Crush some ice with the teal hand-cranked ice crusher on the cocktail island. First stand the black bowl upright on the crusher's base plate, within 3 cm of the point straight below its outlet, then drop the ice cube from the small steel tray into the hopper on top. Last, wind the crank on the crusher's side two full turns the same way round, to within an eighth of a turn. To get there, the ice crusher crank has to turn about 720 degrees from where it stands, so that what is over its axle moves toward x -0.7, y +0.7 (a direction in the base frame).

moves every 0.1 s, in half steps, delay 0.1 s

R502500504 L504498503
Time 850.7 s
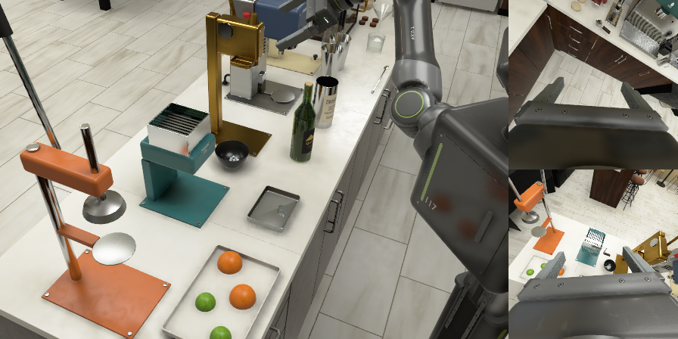C541 R514613498424561523507473596110e595598545 L582630238473574439404474512110e664611292

R501502502
R498508496495498498500
R491520486489498494500
R483534477481498491500
R478548466472496487500
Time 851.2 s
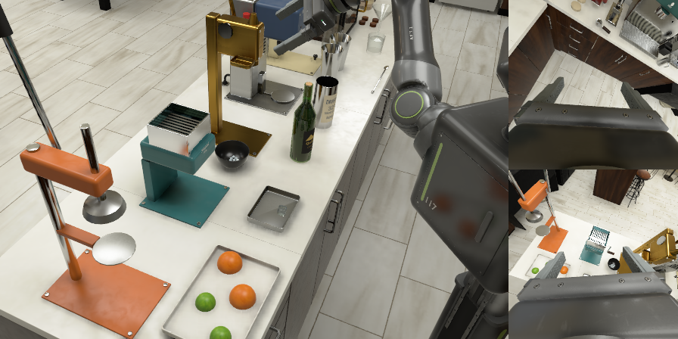C541 R512617495426564519506478597110e593598545 L582629238473574439404474512110e664611292

R474560455465496481500
R475572446459500477500
R480580439450504473500
R484586432441508468500
R488592431436514462500
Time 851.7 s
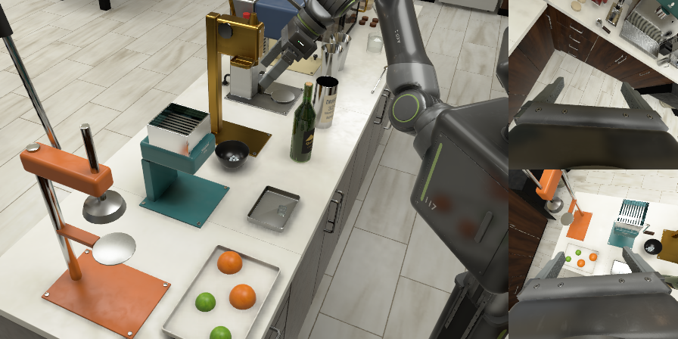C541 R505636480440580490506517598110e582600545 L582630238473574439404474512110e664611292

R490592432431522455500
R493590433425530449500
R495586438423538443500
R495580447422546437500e457572518
R491574462425554434500e471570518
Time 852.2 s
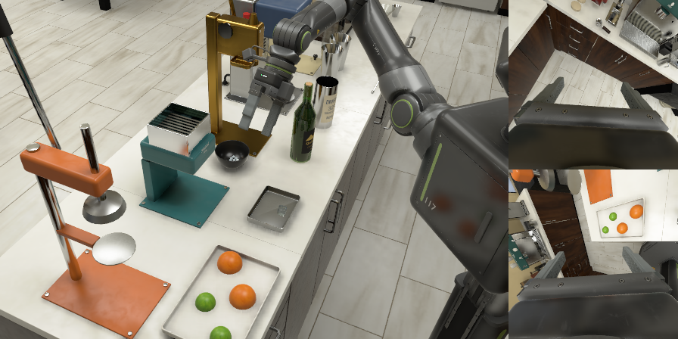C541 R502661461468577445550563560110e566614549 L582629238473575439404474512110e664611292

R484572479428562430500e482578522
R477572498429570427500e495582522
R472574520433574427500e507578523
R470580540437576430500e520578524
R472588559442578432500
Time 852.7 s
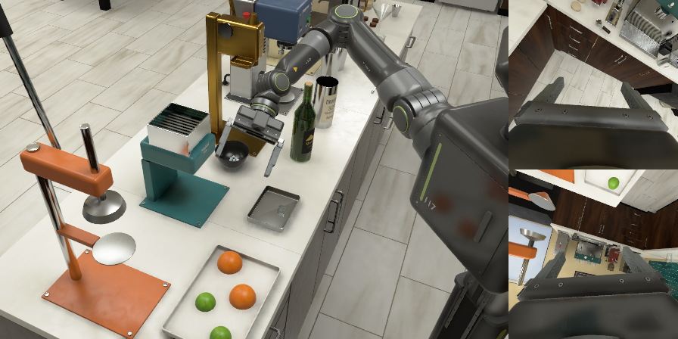C541 R494682460465548420593524473110e562635555 L582629239473574439404474512110e664611292

R476592577447580434500
R485596591452580439500
R496598601459576444500
R508598607464572451500
R521592607469568457500
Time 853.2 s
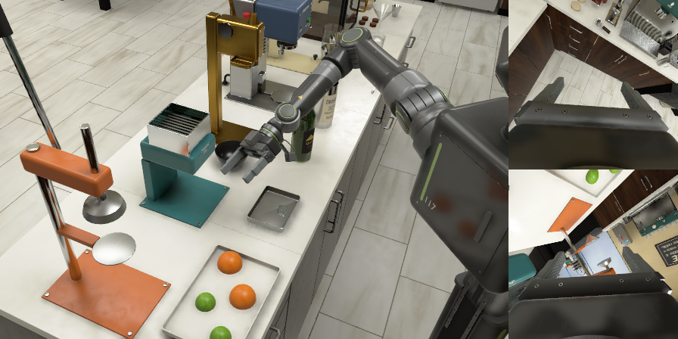C541 R490709483434541437543452423110e575654560 L582629239473574439404474512110e664611292

R530584603474562464500
R534572592479556470500
R537560580484548475500
R535546565489536481500 L503500501
R526532547494526487500
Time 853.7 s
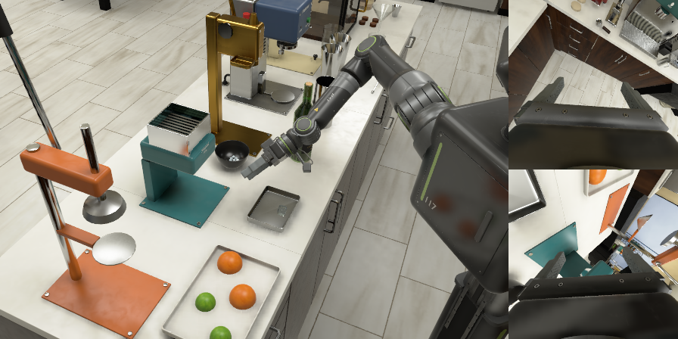C541 R498730507421552467484431430110e589660562 L582629239473574439404474512110e664611292

R517518527497516493500
R508506512498506496500
hold
R503498501
hold
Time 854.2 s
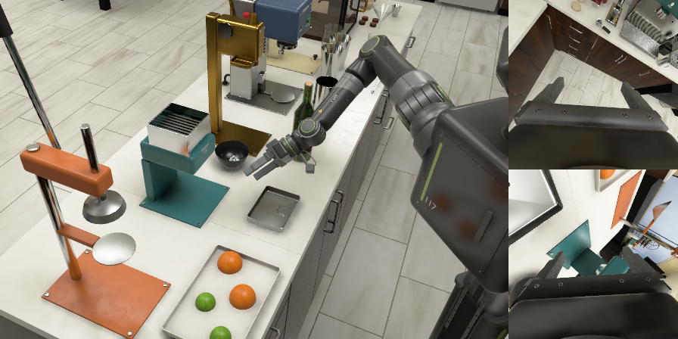C541 R501733512421555473474430434110e592660563 L582629239473574439404474512110e664610292

R504498503500500500460
R502502514504506498460
R501506530507512497460
R501510546511516495460
R502514556513520494460
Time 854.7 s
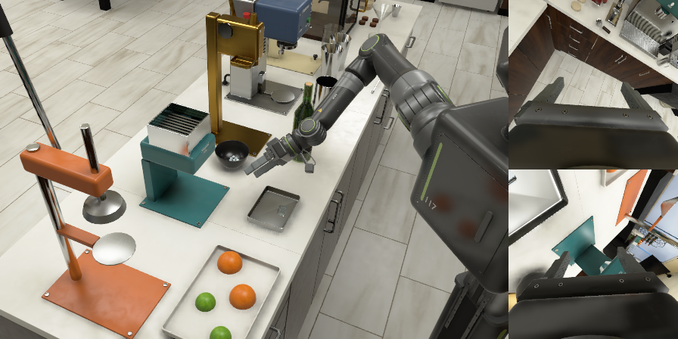C541 R501734517421557480469433433083e592659563 L582629239473574439404474512110e664610292

R502516565514524493468
R503516572517526494500
R503516573519526493500
R504516575518526492500
R506516574518528492500
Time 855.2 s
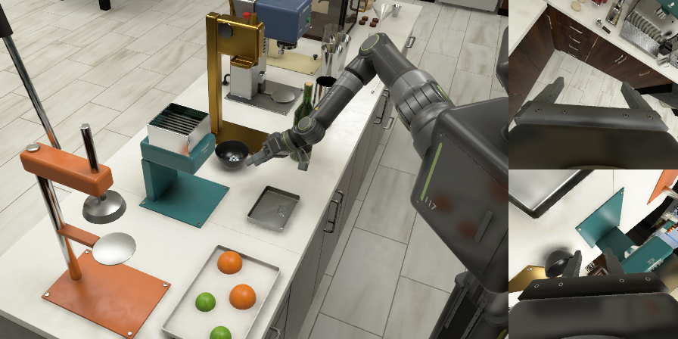C541 R502739535423564507449446433044e591659563 L582629239473574439404474512110e664610292

R505516573516528492500
R505516573516526492500
R505516573518526492500
R505516573518528492500
R504514571517528494500
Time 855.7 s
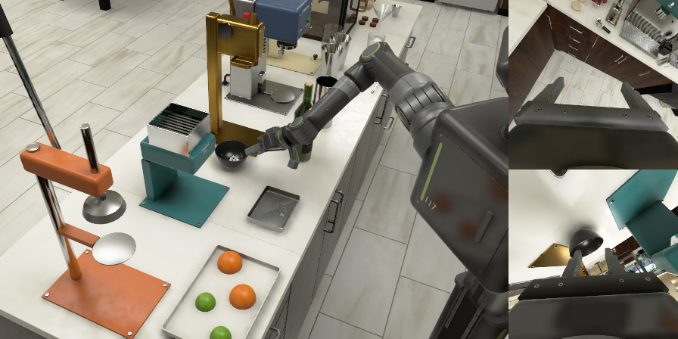C541 R503744555434566536429462441044e593665562 L582629239473574439404474512110e664610292

R506514570517526494500
R506516570518526492500
R502518561514522493500
R498522547509516496500
R496524533506508499500
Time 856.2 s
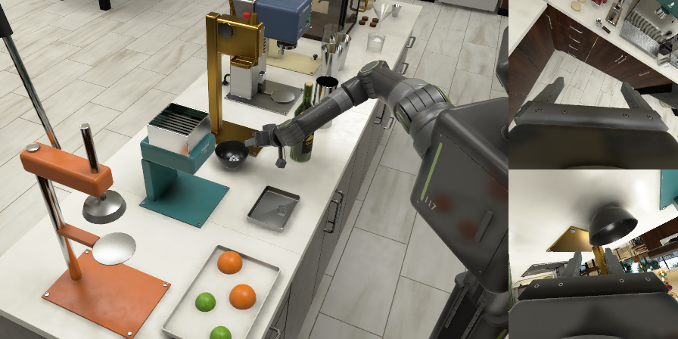C541 R504749573450563559415475454044e593677559 L582629239473574439404474512110e664610292

R494524520
R495514509500500500500
R499504503
hold
hold
hold
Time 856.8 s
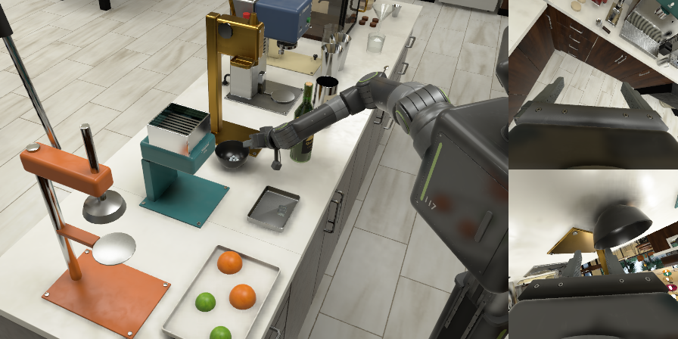C541 R502754577451562561414476456044e592685556 L582629239473574439404474512110e664610292

hold
R503498501
R503496501
hold
R503498501
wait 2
R496504502
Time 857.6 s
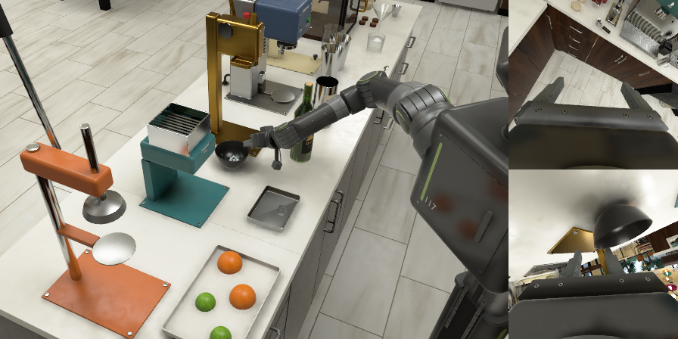C541 R502753577451562561414476456044e592684556 L582629239473574439404474512110e664610292

R487510506
R480522514500498500500
R477532517
R483530515
R491520509
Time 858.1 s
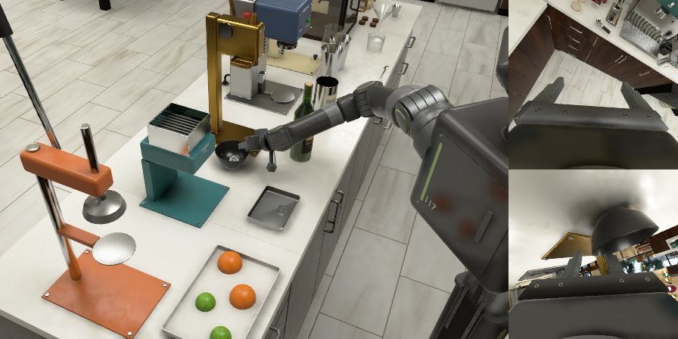C541 R498759580451562561414476455044e590691553 L582629239473574439404474512110e664610292

R497512508
R500506504
R501502502
hold
hold
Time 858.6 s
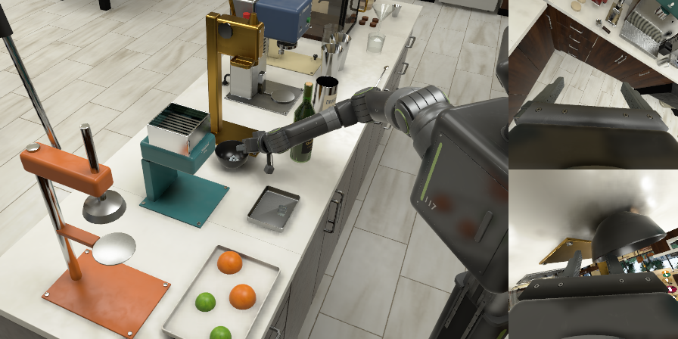C541 R496762581451562561414476455044e589694551 L582629239473574439404474512110e664610292

hold
R503500501500500500460
R503500501500500500460
R503498501500500500460
hold
R502498499500500500469
hold
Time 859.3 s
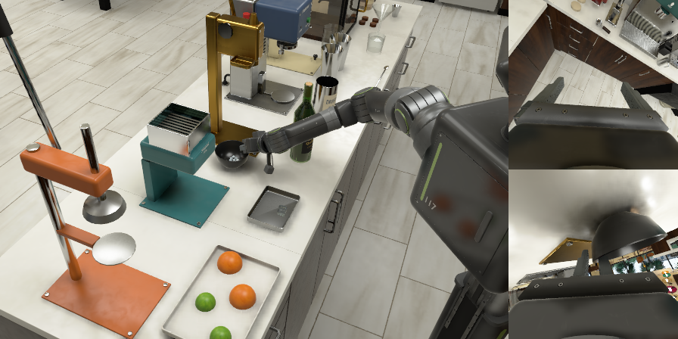C541 R496762582451562561414476455010e589694551 L582629239473574439404474512110e664610292

R503500501
hold
hold
hold
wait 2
R504488498
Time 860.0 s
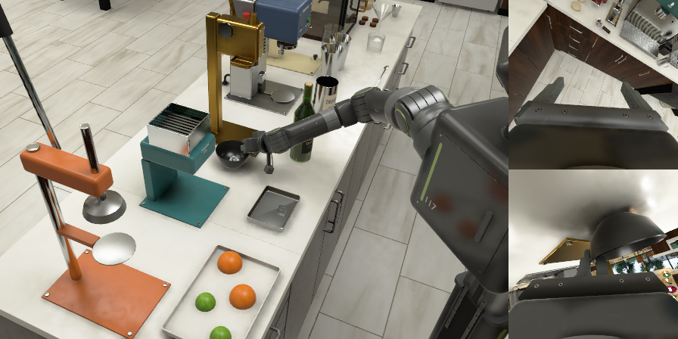C541 R496762581451562561414476455009e589694551 L582629239473574439404474512110e664610292

R506476493
R496468478501498502500
R487468458499496503500
R470478437499494503500
R457492421500494500500
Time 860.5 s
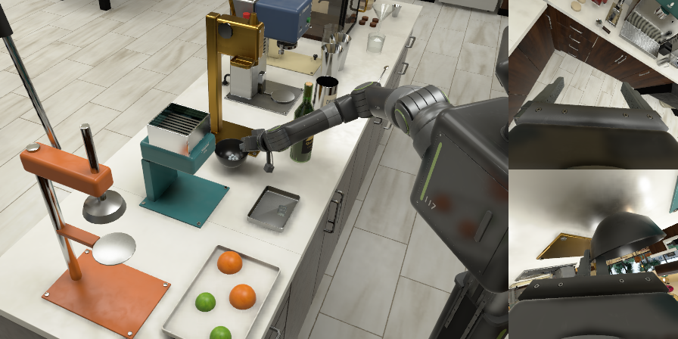C541 R495756575449562560415476453009e589691553 L582629239473574439404474512110e664610292

R451498415500494500500
R451498415501492502500
R454500416499492503500
R454500416498492501500
R454498416500492500500
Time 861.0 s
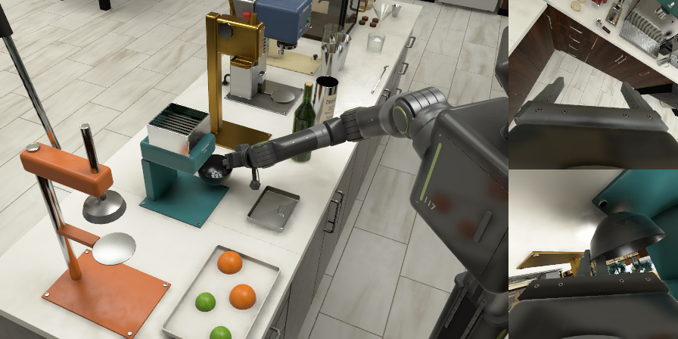C541 R481756552446562556418476448009e581706542 L582629239473574439404475512110e664610292

R453500418501492502500
R456506434499494503500
R460510457498496501500
R469512481
R478514499
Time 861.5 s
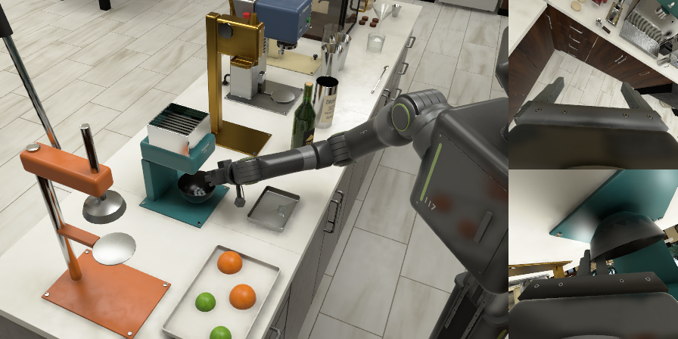C541 R468758535443562553421476444009e570717527 L582630238473575439404475512110e664610292

R485510507
R494506505
R496502502
hold
hold
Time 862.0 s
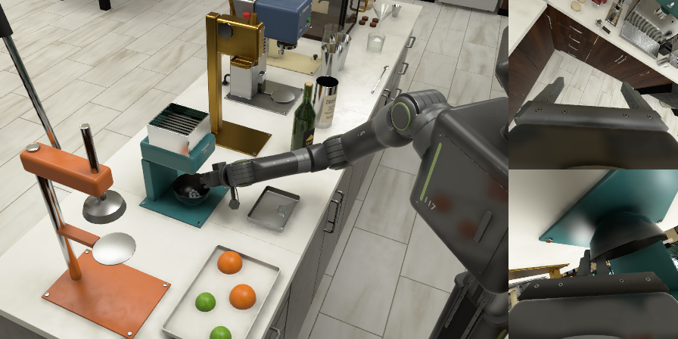C541 R464760536443562553421476443009e567718524 L582629239473574439404474512110e664611292

hold
hold
hold
R503500501500500500539
hold
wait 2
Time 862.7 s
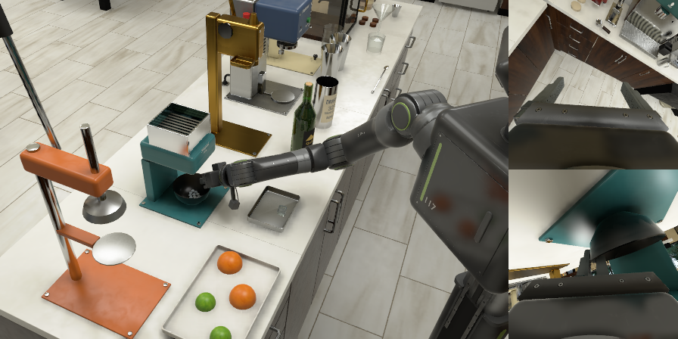C541 R464760536443562553421476443009e567718524 L582629238473574439404474512110e664611292

hold
hold
hold
hold
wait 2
R507488497
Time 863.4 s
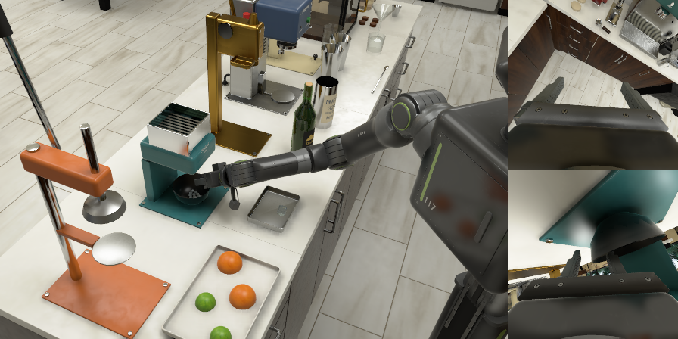C541 R465760536443562553421476443048e567718524 L582629238473574439404474512110e664611292

R513474490
R521462484
R530456479
R552462474499498498500
R568476471499494494500
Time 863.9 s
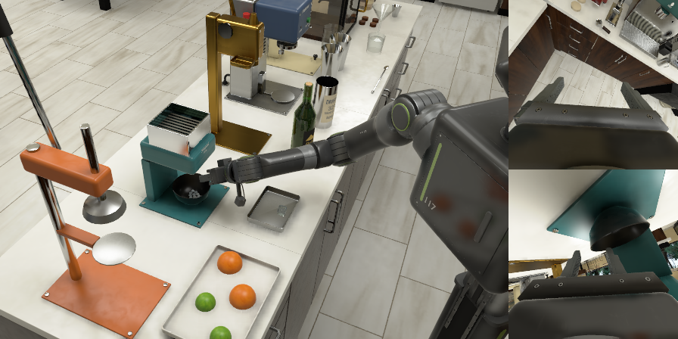C541 R470752531443562553421476443048e570717526 L582629238473574439404475512110e664611292

R568494475499486487500
R561506480496478482500
R559512484494476478500
R556514483495474476500
R556514483495474476500
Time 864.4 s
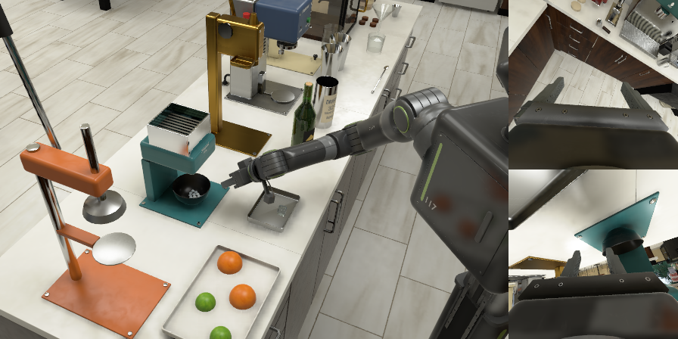C541 R487752524445572541429485431048e582713535 L582629238473574439404474512110e664610292

R558512482494476478500
R562508482494476478500
R569504481495474476500
R580500478495474476500
R593496477494476478500
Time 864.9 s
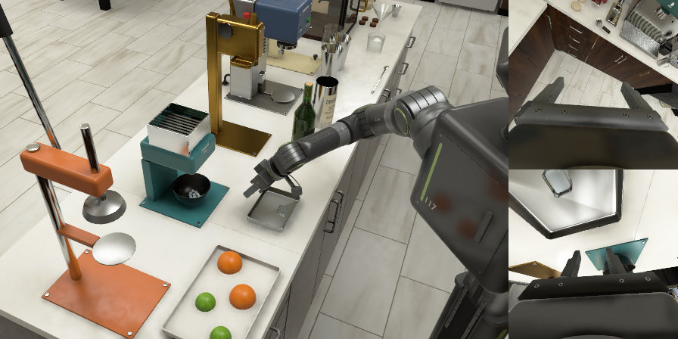C541 R505754518454585525446495416048e590704544 L582629238473574439404474512110e664610292

R599490476494476478500
R596490475496476478500
R577502480496480482500
R551514487496486486500
R526520494
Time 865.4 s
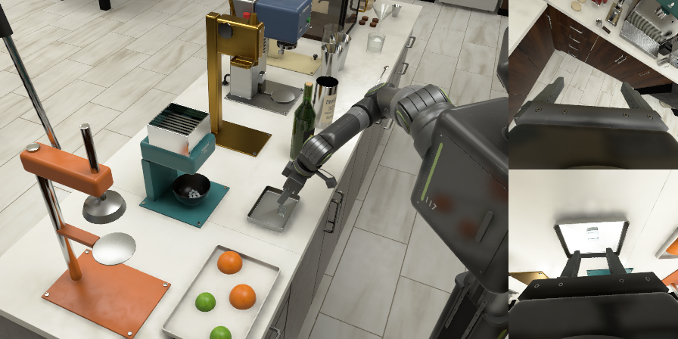C541 R528753511466593513464500407048e599692553 L582630238473574439404474512110e664610292

R511522499
R503514501
R501504502
hold
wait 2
R497518504
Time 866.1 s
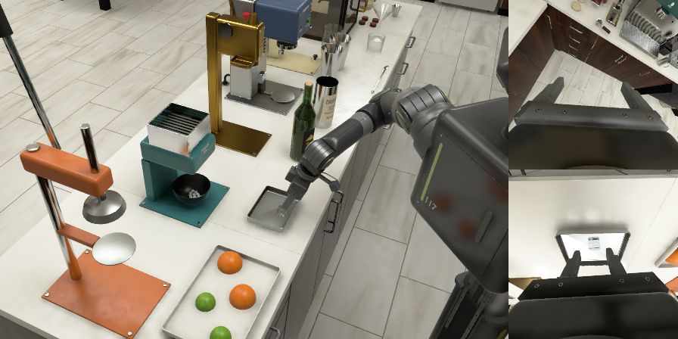C541 R530757510468594512465500406048e603695551 L582630238473574439404474512110e664610292

R492536506
R487540506500502500500
R487538506
R491530504500502500500
R495520504
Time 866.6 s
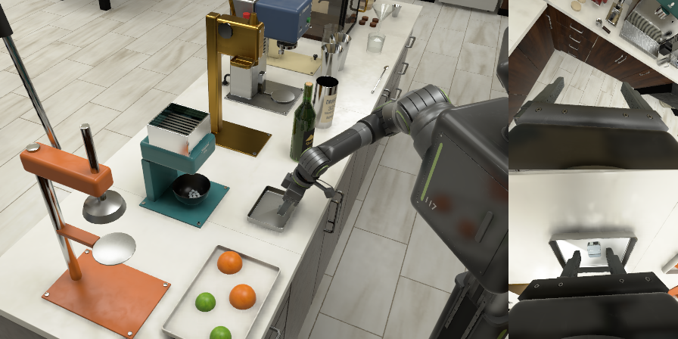C541 R527765511468594512464500407048e605704545 L582630238473574439404474512110e664610292

R499510503
hold
hold
R501500502500500500460
R501500502500500500460
R501500502500500500460
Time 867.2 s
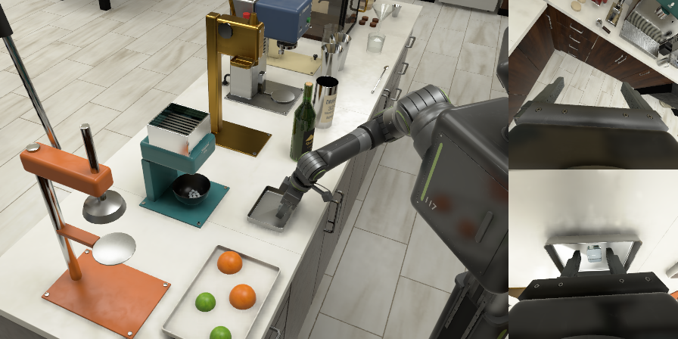C541 R526768512468594513464500407048e605706543 L582630238473574439404474512110e664610292

R503498501500500500460
R503498501500500500472
R501500502
hold
hold
hold
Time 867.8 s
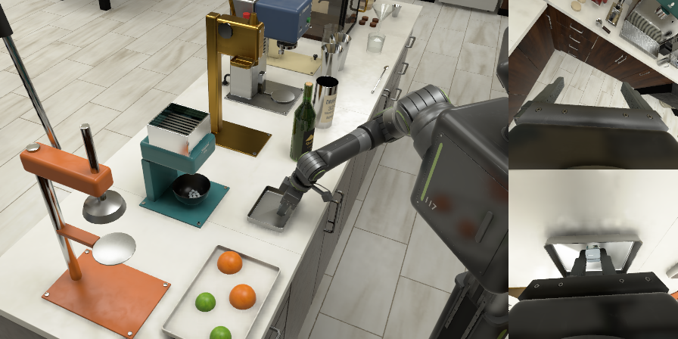C541 R526768512468594513464501407025e605706543 L582630238473574439404474512110e664610292

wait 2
R503480501
R500460500
R492442502
R482428504
R464420503
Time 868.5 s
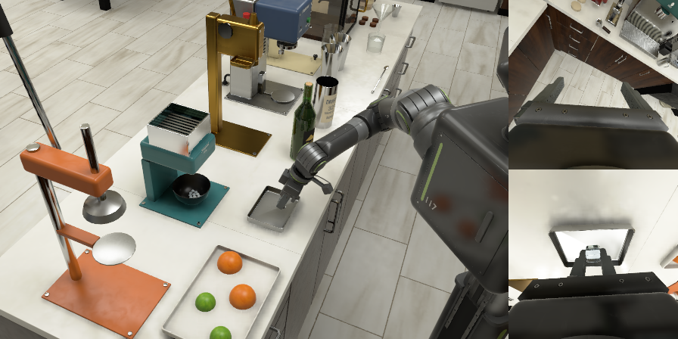C541 R525758512468594513464500407025e601700548 L582629238473574439404474512110e664610292

R449418504
R440418504
R437420503
R435422502
R435420504
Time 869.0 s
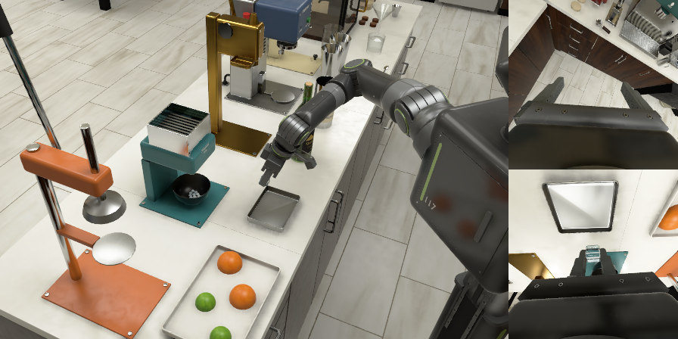C541 R510736513469594513464501407025e579676558 L582629239473574439404475512110e664610292

R437420503
R437422503
R435422504
R435422504
R435422504
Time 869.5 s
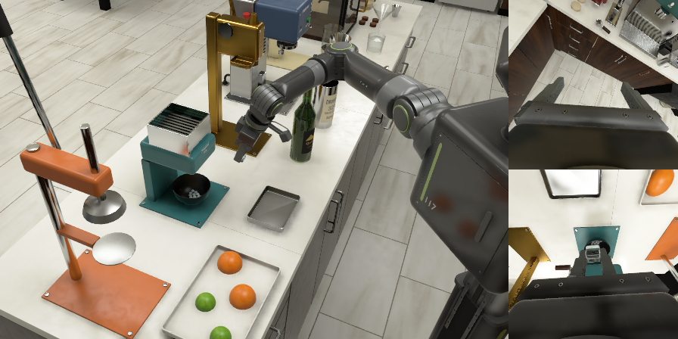C541 R491714513469594513464501407025e564662556 L582629239473574439404474512110e664610292

R436422505
R438422505
R438424505
R436426510
R434432520
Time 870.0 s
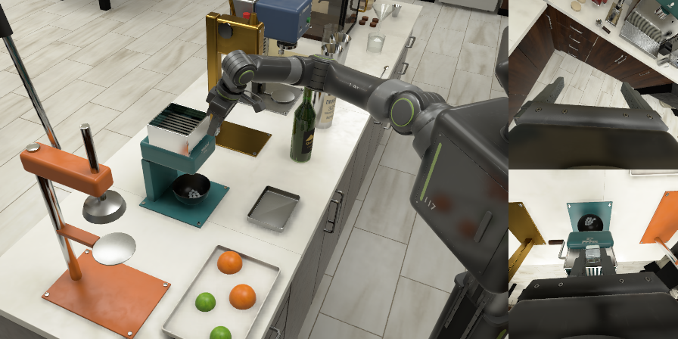C541 R473693515469594512464500407025e549667548 L582629239473574439404475512110e664611292

R437460540
R440494557
R449530551
R458550533
R467550520
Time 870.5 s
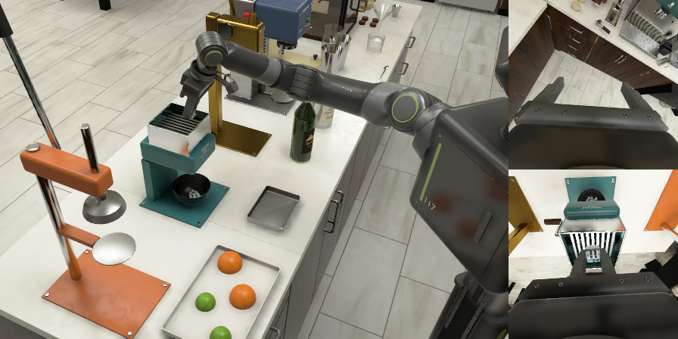C541 R457690525469594512464500407025e537670538 L582629239473574439404474512110e664611292

R475540512
R484528508
R492516506
R498506505
hold
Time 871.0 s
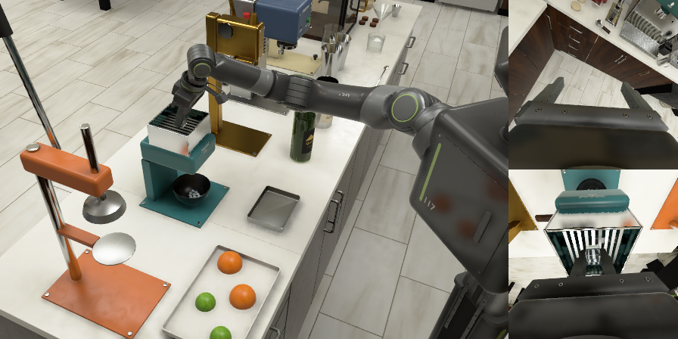C541 R451698528468594513464501407025e535675534 L581629238473574439404475512110e664611292

hold
hold
R502500499500500500523
hold
R503498501
hold
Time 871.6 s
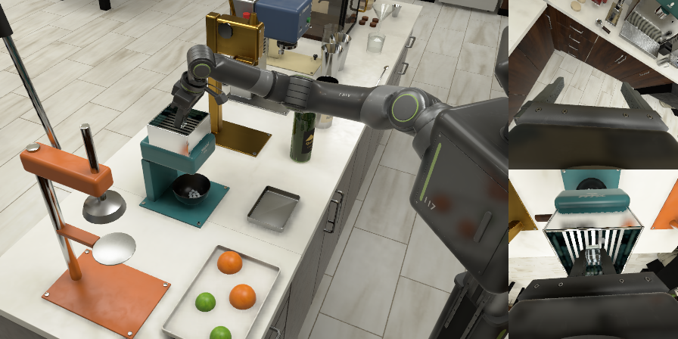C541 R451699528468594513464501407025e534676534 L582629239473574439404474512110e664611292

hold
hold
hold
hold
R506480499
R509460500
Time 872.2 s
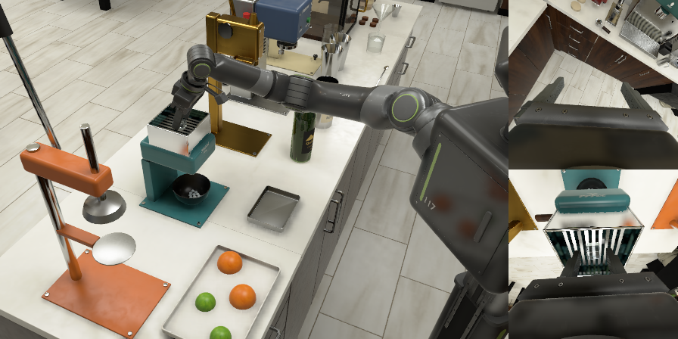C541 R451699528468594513464501407048e534676534 L582629239473574439404474512110e664611292

R513440505
R517434512498502501500
R517450523492514502500
R514476535487526501500
R513494547485530500500
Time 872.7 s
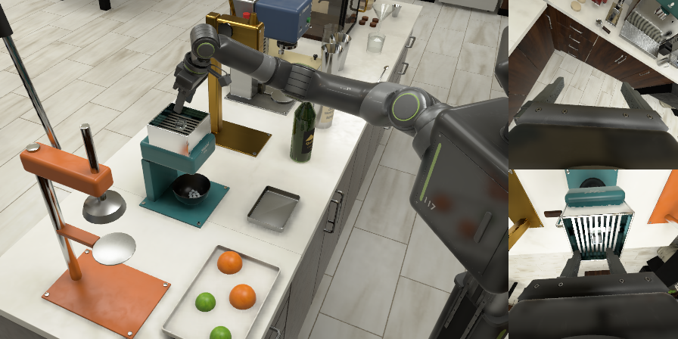C541 R453685530468594512460498408048e535668537 L582629238473574439404474512110e664611292

R514504553485532500500
R513508556486532502500
R512508554486532502500
R513508551485532500500
R516512548485530500500
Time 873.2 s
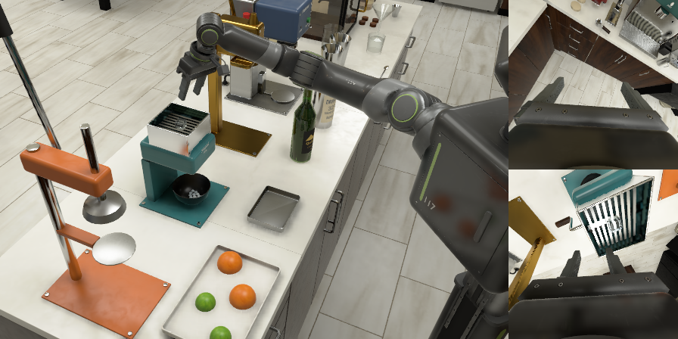C541 R456686544470595508435485426048e541662543 L582629239473574439404474512110e664611292

R516518543486530502500
R515522542486532502500
R514526535485532500500
R514530531485532500500
R514536526486532502500
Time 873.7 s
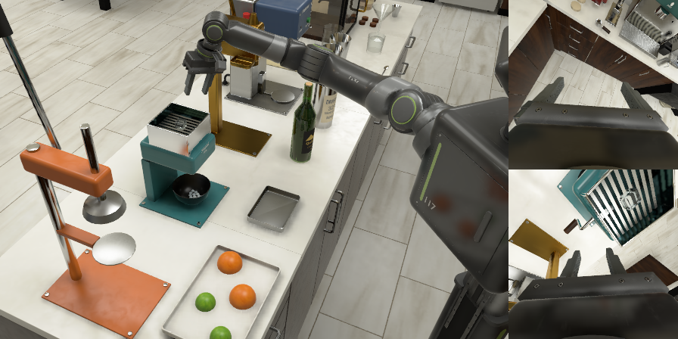C541 R460692556471596503416476451048e546659547 L582629239473574439404474512110e664611292

R515540524487530501500
R517544518487530500500
R518548514485532500500
R518552509486532502500
R517554508486530502500
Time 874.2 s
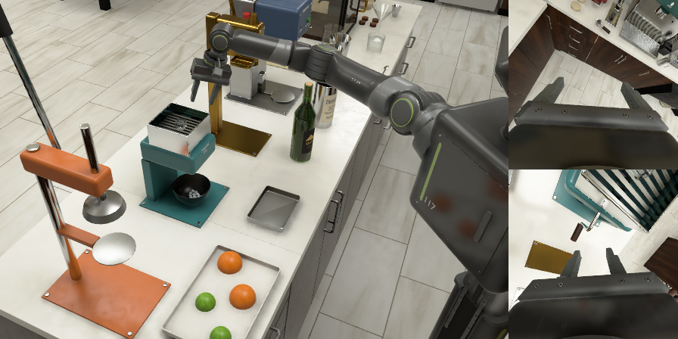C541 R463704562470595498406470482048e551661550 L582629239473574439404475512110e664611292

R516556506486530502500
R516556506485532500500
R516556506485532500500
R514554507486532502500
R511554506486530502500
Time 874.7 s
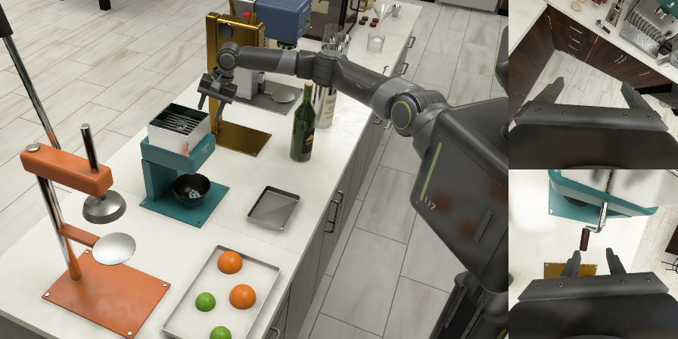C541 R467720564468594494406469515048e556666552 L582629239473574439404475512110e664611292

R509556505486528502500
R503558501489520501500
R495560498496512500500
R488554497
R488544497
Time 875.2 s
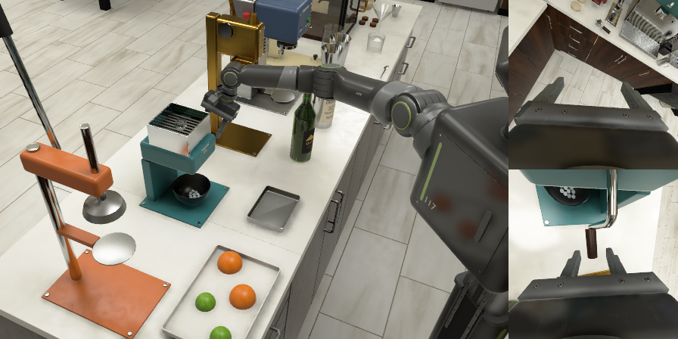C541 R467736565465593492413471539048e557676549 L582629239473574439404474512110e664610292

R492530497
R496520497
R499508498
hold
hold
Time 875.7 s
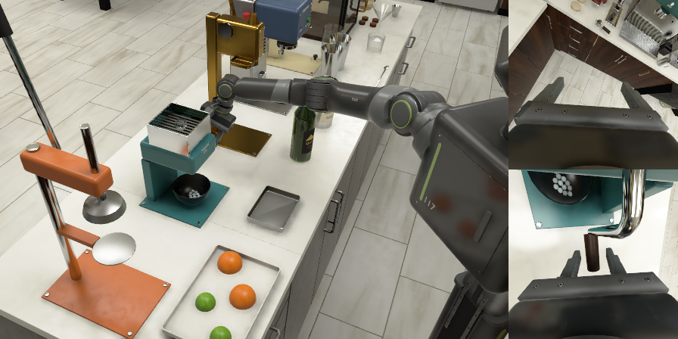C541 R465744564465593492413471539048e552683545 L582629239473574439404475512110e664611292

hold
R503498501498500501460
R503498501498500501460
R502498499500500500460
R504498498500500500460
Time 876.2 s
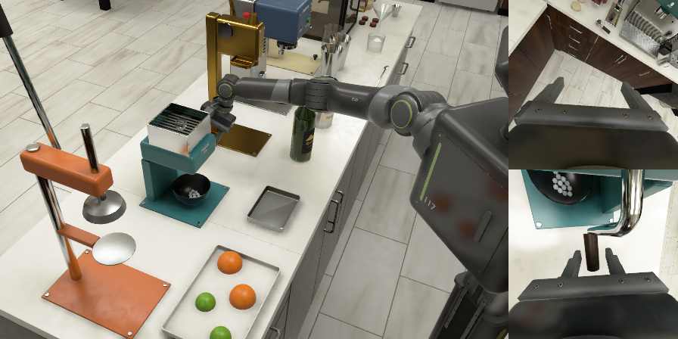C541 R465744564465593492413471539038e552682545 L582629239473574439404475512110e664611292

R504498498500500500469
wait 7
R504496498
hold
hold
hold
